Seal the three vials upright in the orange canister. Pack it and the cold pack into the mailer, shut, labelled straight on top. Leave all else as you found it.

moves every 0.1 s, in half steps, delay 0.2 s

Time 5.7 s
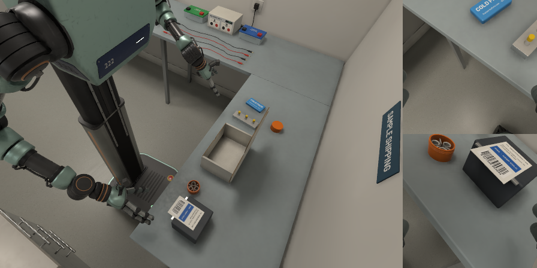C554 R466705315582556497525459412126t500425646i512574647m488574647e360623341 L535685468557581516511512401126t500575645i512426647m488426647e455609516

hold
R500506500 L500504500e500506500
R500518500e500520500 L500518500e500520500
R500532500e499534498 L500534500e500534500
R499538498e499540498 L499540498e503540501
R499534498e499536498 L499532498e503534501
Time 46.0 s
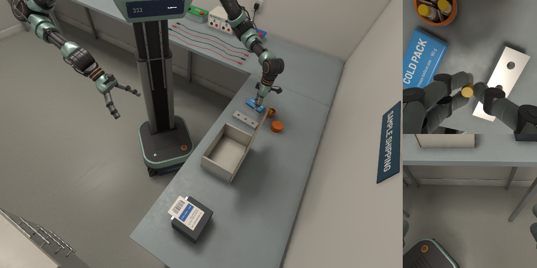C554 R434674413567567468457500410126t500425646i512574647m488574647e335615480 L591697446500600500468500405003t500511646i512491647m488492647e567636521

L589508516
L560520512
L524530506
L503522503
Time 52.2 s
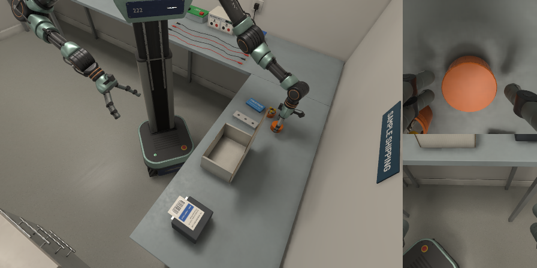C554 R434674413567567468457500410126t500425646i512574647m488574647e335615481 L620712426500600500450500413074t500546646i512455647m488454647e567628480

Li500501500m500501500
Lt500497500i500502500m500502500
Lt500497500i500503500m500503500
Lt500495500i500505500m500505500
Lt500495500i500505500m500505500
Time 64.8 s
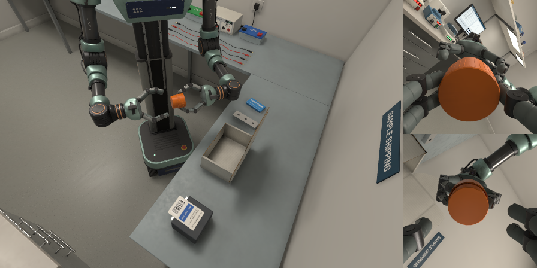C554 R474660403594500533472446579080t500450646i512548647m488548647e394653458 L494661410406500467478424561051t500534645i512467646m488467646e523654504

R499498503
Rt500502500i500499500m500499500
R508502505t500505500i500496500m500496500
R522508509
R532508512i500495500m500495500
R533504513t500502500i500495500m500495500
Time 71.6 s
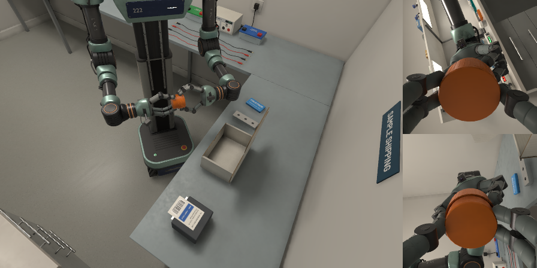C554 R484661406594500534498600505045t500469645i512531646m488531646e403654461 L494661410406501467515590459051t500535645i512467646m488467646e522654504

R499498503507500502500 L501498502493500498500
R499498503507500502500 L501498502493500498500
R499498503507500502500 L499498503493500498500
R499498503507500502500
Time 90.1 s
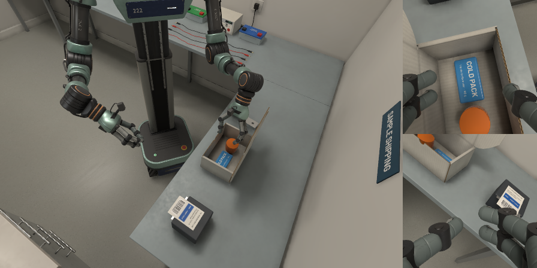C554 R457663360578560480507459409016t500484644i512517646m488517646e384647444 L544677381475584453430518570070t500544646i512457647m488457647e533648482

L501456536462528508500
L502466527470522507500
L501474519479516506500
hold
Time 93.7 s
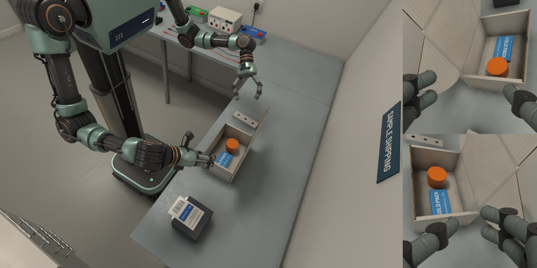C554 R519663344572560535564459435022t500480645i512519647m488519647e409647361 L565663424505559419413542525070t500544646i512457647m488457647e497647513

R530480495520496497500 L518480474487504518500t500488500i500512500m500512500
R550472490533496496500 L533472456480506527500t500488500i500512500m500512500
R562468488543494495500 L541466444476506534500t500488500i500512500m500512500
R570462487547492493500 L545460436472508540500t500488500i500512500m500512500
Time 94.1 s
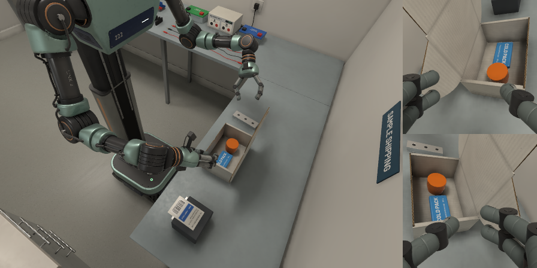C554 R522661344573556540565463433022t500480645i512519647m488519647e413646360 L567661421501556417411538525059t500539646i512462647m488462647e500646510

R569460489547492493500 L543460437472508540500i500508500m500508500
R566458493547494493500 L540460440472508538500t500496499i500504499m500504499
R555464492540494494500 L532466450476506532500t500497500i500503500m500503500
R543472495530496495500 L524472461481504524500t500497499m500502499
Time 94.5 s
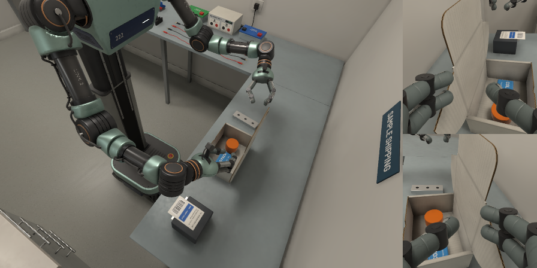C554 R535655342572540557567481428022t500480645i512519647m488519647e431640354 L575655410484539409405519525034t500526646i512475647m488475647e514640495

R527482498520498497500 L514482475489502517500t500493498i500505499m500505499
R511488502 L507488489493500509500t500499500i500501500m500501500
R501494502504500499500 L499494498497500503500t500496499i500503499m500503499
Lt500501502i500501501m500501501
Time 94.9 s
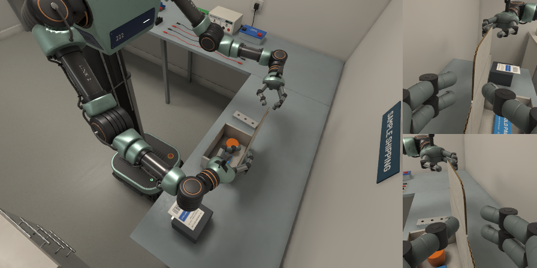C554 R547648341570519568570499428022t500480645i512519647m488519647e444631351 L582648399473519405404502527024t500520645i512479646m488479646e523631484

Lt500498500i500502500m500501500
R499498503t500504500i500496500m500496500 L496498500t500498501i500503501m500502501
R509500518498500501500i500495500m500495500 L487498483t500495500i500505500m500504500
R520500535497500499500t500504500i500495500m500495500 L477500466499500498500i500505500m500504500
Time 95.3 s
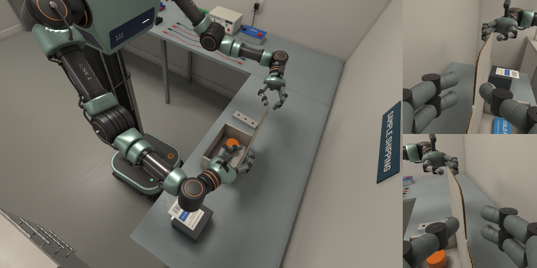C554 R548647341571517569570499429022t500480645i512519647m488519647e445631351 L582647398473517405404500527020t500519645i512481647m488481646e524630484

R523498545496498495500t500504500i500495500m500495500 L472498459500500494500t500495500i500506500m500505500
R520498542490498491500t500504500i500495500m500495500 L471498462497502486500m500504500
R508498533477496479500t500502499i500498499m500498499 L475498477491506469500i500503500m500504500
R496498523463492465500t500507498i500494498m500494498 L478498491487508454500t500497499i500503499m500502499
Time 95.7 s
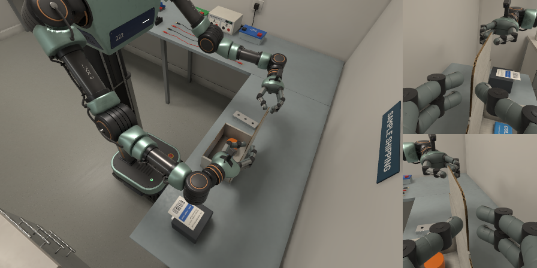C554 R551647347570517569570497429012t500485645i512514647m488514647e446632355 L578647392473517405404502527011t500514645i512486647m488485646e521632481

R484498519456488457500t500502499i500498499m500498499 L478500504485510442500t500494498i500505498m500504499
R477502517450488452500t500506498i500495498m500495498 L473502512482512434500t500501500i500501500m500502500
R468504518450488450500t500509496i500491497m500493497 L468504518481514432500t500502501m500501501
R465508521450488450500m500493497 L465508521481514432500
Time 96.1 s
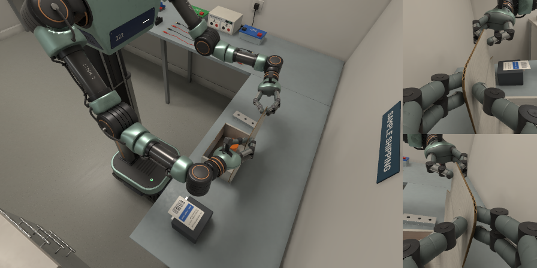C554 R552648352571517569570465437003t500489644i512510646m488509646e445635358 L574648389474518405411534531004t500510645i512489646m488489646e517635480

R463512522450486450500 L463512522481512432500
R465516521450486450500t500508497m500498500 L463516520481512432500
R466522519450488450500t500507497i500491496m500500501 L466520519481514432500i500503499
R470526517450488450500t500506498i500491497m500501501 L470524517479514431500i500504499
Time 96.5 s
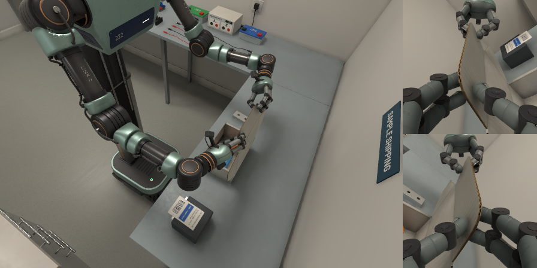C554 R545649356571517569553423464001t500490644i512512646m488503643e438641361 L567649393474518405442576530007t500512646i512487647m488489647e511640485

R474530516448488451500t500505498i500491497m500502501 L472528517479512431500i500505498
R478532515448488451500t500504498i500492497m500501500 L475528513481512432500
R481532511448488451500t500503499i500493498 L481530511481512432500i500505498
R485532510450488450500m500501500 L485530510481514430500i500505498
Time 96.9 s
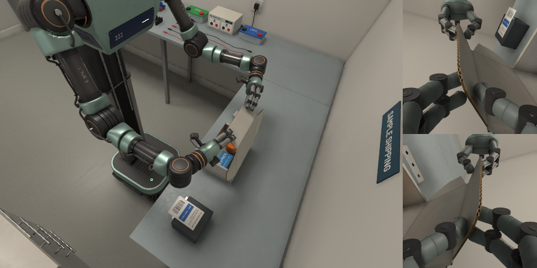C554 R538654360571517569523403501001t500490644i512512646m488504644e431645364 L560654397474517405490597520007t500512646i512487647m488490647e505645489

R489534506450486450500 L490532508481514430500i500505498
R495532504448486451500 L495532504481512432500t500499499
R500532500448488451500t500503498 L498532501481512432500i500506498
R502530499447488449500t500503499i500494499m500501501 L502532499481512430500
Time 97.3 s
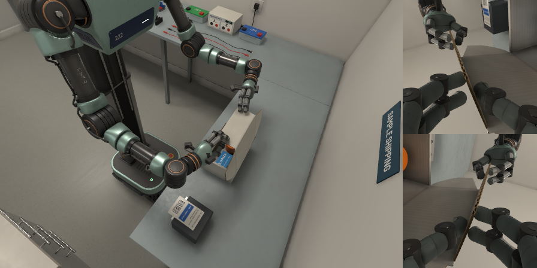C554 R535661362570517569486408537002t500489645i512512646m488505644e428647366 L557661399473517405540592505007t500513646i512488647m488490647e502646491

R506528498450488450500t500502499 L506528498481512432500t500498500
R507526495450488452500t500503499i500494498 L508526497482512434500i500506498
R507520495460490461500t500503499i500495498m500501500 L508520497487510447500
R506514498470494471500t500502499i500496498m500502500 L506516498489506459500
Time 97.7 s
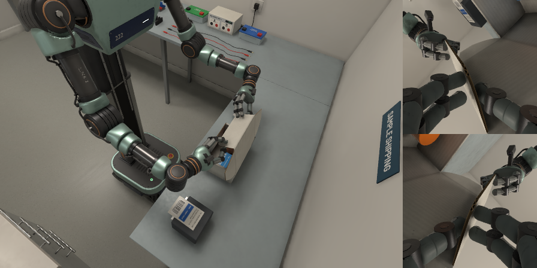C554 R536668361570517569453439564003t500489645i512512647m488506645e430646366 L558668398473517405579561489006t500512645i512488647m488490647e503646489

R502506499484496485500t500501499 L502508499494504477500i500506498
Rm500502501 Li500507498
Rt500502499i500495498m500500501 L499498503
Rt500505498i500494497m500498499 Lt500498499i500507497
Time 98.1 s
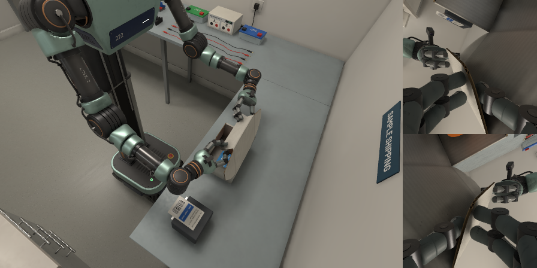C554 R537672361570517569439466571004t500488645i512511647m488508645e432645365 L559672398473517405592534480005t500512646i512489647m488490647e505645487

R498496501503502501500i500495498 L499498503503498503500t500502499i500503497m500496500
R494490500514504516500t500502500i500499500m500500499 L498490505508496521500t500512499i500493498m500488500
R490480502531508531500t500499500i500501500m500502501 L496482508512492543500t500514499i500490498m500488500
R487472500550512548500t500497500i500503500m500504501 L495472510519488568500t500510500i500489499
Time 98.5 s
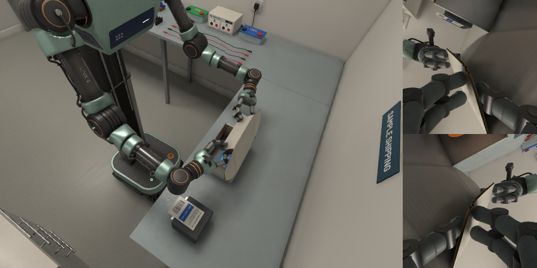C554 R537672361570517569439465571003t500488645i512511646m488507645e432645366 L559672398473517405592534480006t500512646i512489647m488489647e505645487

R487468500563516560500t500496500i500503500m500505501 L495466510523484585500t500504500i500492500
R492462495570518568500t500495500i500504500m500506501 L501460508526482593500i500496502
R497462491571518572500t500491500i500510499m500512500 L507460506527482597500
R499462485571516572500i500510499m500511500 L512462508525484597500t500499500
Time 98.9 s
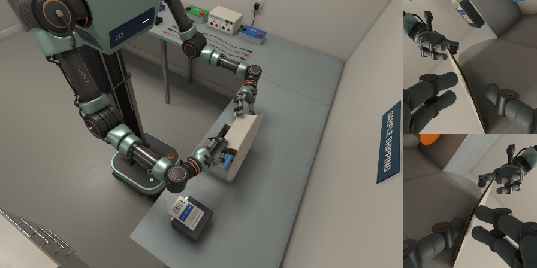C554 R536667361571517569462427557009t500486645i512514647m488510646e429646366 L559667399473518405568573494029t500525645i512479645m488478647e503646490

R496464478573518571500i500509499m500508500 L516464515526482599500
R485472459573518569500i500503500m500504501 L528472535527482597500
R474474435573520571500t500499500i500499500 L544474554527480597500
R476470411560524570500 L566470563532476586500
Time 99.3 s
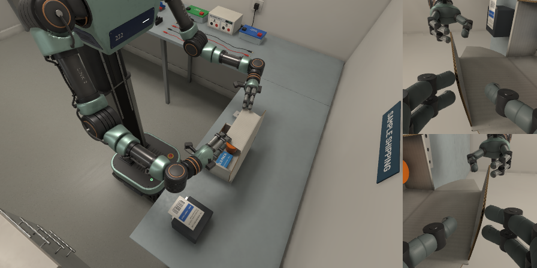C554 R535659357570518569514402512028t500477645i512525646m488521646e429645363 L562659401473517405504598517030t500524645i512477647m488477647e505645492

R486470399549528569500 L582470561537472578500
R499504411548532567500 L578506544537468576500
R507548433553536568500 L561548526534464579500
R509572450556536565500 L547574517530464581500
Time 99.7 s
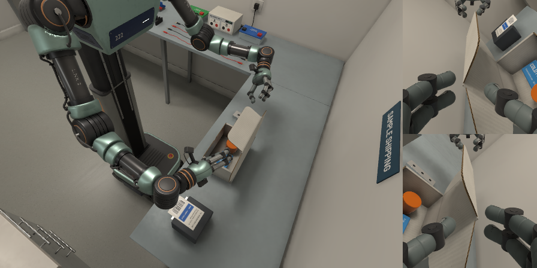C554 R531654339572524565557427464030t500476645i512524646m488523647e427639351 L575654414477524406440573533030t500524645i512477647m488477647e515639499

R507574461554534559500 L539574513526466576500
R503560473541528547500 L527558509519472557500
R500540483529520532500 L515540507515480539500
R499518492514510516500 L504518505508490521500
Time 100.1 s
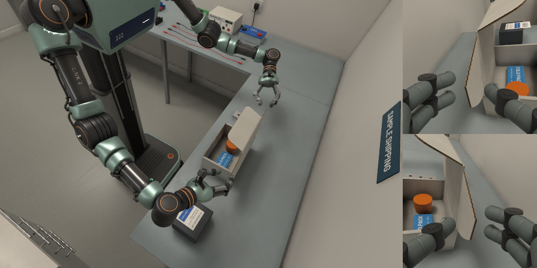C554 R533667327574534558566480428030t500476645i512524646m488523647e433634347 L587667418484534407405520524030t500524645i512477647m488477647e521634496

R497504499 L499504503
R497498503
L498496501
hold
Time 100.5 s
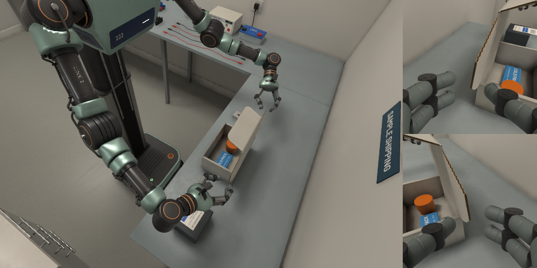C554 R534673324574537557561501421030t500476645i512524646m488523647e436632346 L590673419485537408401499516030t500524645i512477647m488477647e524631493

hold
hold
hold
L496496501
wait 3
R511498513500502500500t500504501i500493501m500495500 L490496485500496500500t500496501i500506500m500506500
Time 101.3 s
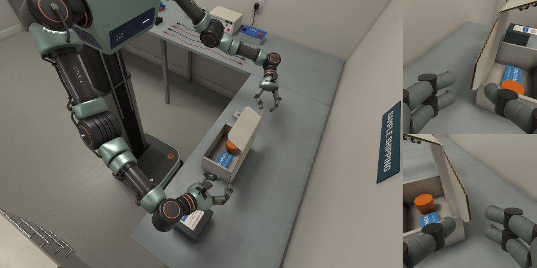C554 R533673324574537556561500421030t500476645i512524646m488523647e436632347 L590673419486537408401500516030t500524645i512477647m488477647e524632493

R524496525i500490501 L484496470500494500500
R528496535500502500500t500504500i500495500m500495500 L478498463t500495500i500506500
R524496531t500506500i500495500m500495500 L482498468499496498500t500494500i500505500m500505500
R520498531t500504499i500497499m500498499 L481498471t500495498i500503499m500503499
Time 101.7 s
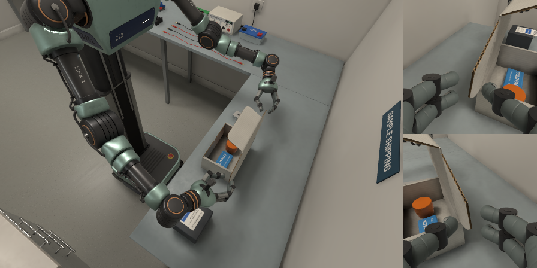C554 R537673327574537556560500420021t500480646i512517647m488519647e437633348 L588673414488537408401500513022t500521646i512482647m488482647e521634493

R515498529t500508497i500493498m500495498 L482498475t500497500i500503500m500503500
R512498526t500502499i500498499m500498499 L483496478t500495499i500504499m500504499
R508496521t500506498i500496498m500495499 L485496482t500500501i500501500m500501500
R503498514t500498501i500501501m500501501 L490498491
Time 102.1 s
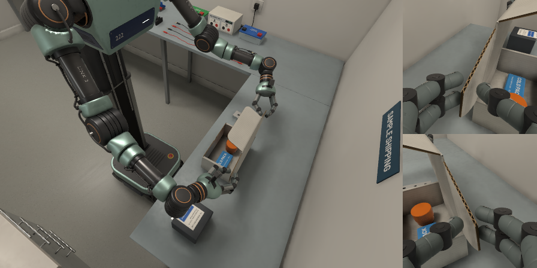C554 R542673333574538555560500420010t500486644i512512646m488514646e439635352 L585673408489537408401501512013t500515645i512485647m488485647e518637491

R500498506t500503499i500497499m500498499
Rt500506498i500495499m500495499 L498498501
Rt500498502i500502501m500501501
Rt500499502i500500501m500503501 Lt500495500i500504500m500504500
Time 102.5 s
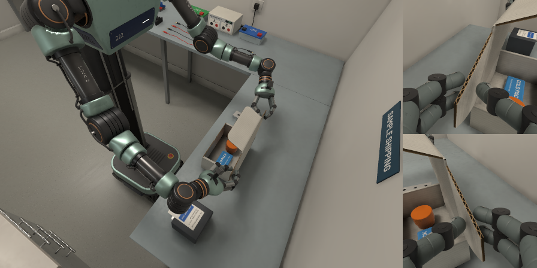C554 R543673335574538555560500420008t500487644i512512646m488513646e439636354 L583673406489537408401501512012t500515646i512486646m488486646e516638489

Rt500495502i500498502m500503501 Lt500494500m500505500
Lt500494500i500505500
Ri500496500 Lt500494500i500505500m500502500
Rt500502499i500499499m500499500 Lt500499500i500505500m500500499
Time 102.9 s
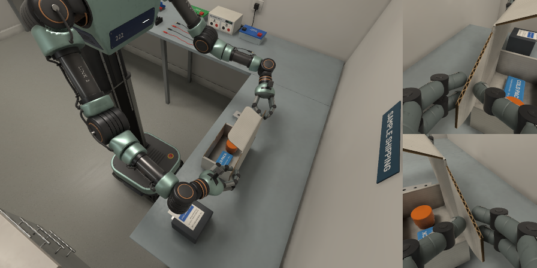C554 R543673335574538555560500420008t500487645i512509647m488514646e439636354 L584673406489537408401501512005t500511646i512489646m488489647e516637489

Rt500508498i500496498m500495499 Lt500500499i500505500m500500499
Rt500512495i500493496m500492497 Lt500494497i500502499m500506498
Rt500511495i500492496m500492497 Lt500488495i500505497m500509497
Rt500509496i500492496m500493497 Lt500485493i500507496m500512496
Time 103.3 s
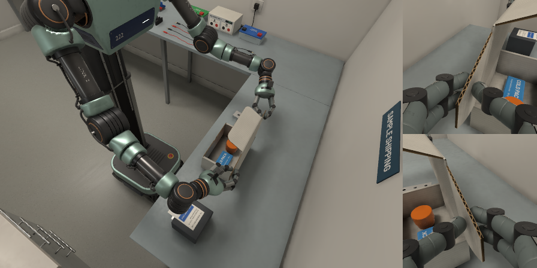C554 R543673335574538555560500420002t500490644i512506646m488512646e439636354 L584673406489537408401501512002t500510646i512493647m488488647e516637489

Ri500492497
R496496501500502500500 L497498503500498500500i500508496
R493498505500510500500 L492498503500490500500t500488494
R490498508500520500500 L489498504500480500500
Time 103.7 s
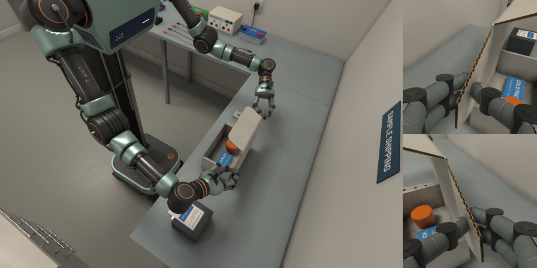C554 R543673335574538555560500420000t500492643i512505645m488510645e439636354 L583673406489537408401501512000t500507645i512493646m488490647e516637489

R487498511499526498500 L485498506500474500500
R487498511499530498500 L485498506500470500500
R489498510500532500500 L484500504500468500500
R490500512500530500500 L484500504498470501500
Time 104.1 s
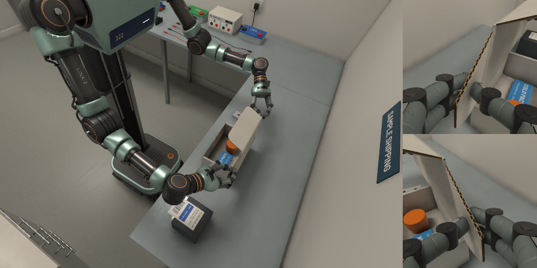C554 R541673337582538544547500412000t500492643i512505646m488511645e432642358 L582673406503538407400501497000t500507645i512494646m488489647e509643493

R490500514500530500500 L484500502498470501500
R490500514500530500500 L484500502500470500500
R491500516500530500500m500491497 L483498500500468500500t500489495m500513494
R492498518502532499500 L480498499498468501500
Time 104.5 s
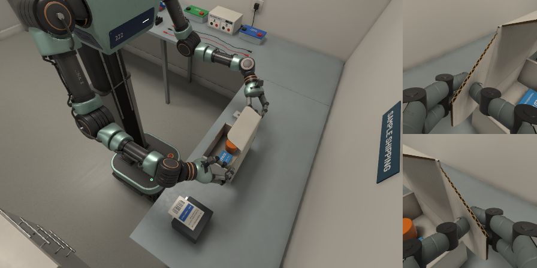C554 R540673338589538524526500404000t500492643i512505646m488512646e422648367 L579673407524537410403501475000t500507645i512493646m488488647e497649497

R489498528502532499500 L473500495498468501500
R489498538500530500500 L462498490500470500500
R493500556500522500500 L449500478500478500500
R502500570500516500500t500506498i500490496 L441500467500486500500
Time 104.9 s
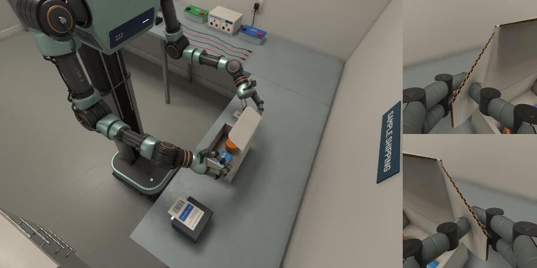C554 R538673342593538503504500400000t500493643i512506646m488511646e415653379 L575673407544537418412500453000t500507645i512493646m488489647e483653496

R510500562500508500500t500507497i500489495m500495498 L452500462501494502500i500511495m500510496
R516500549 L467500463m500507498
R513500529500500500500t500509496m500500499 L481500473
Lt500487494i500512496m500504499
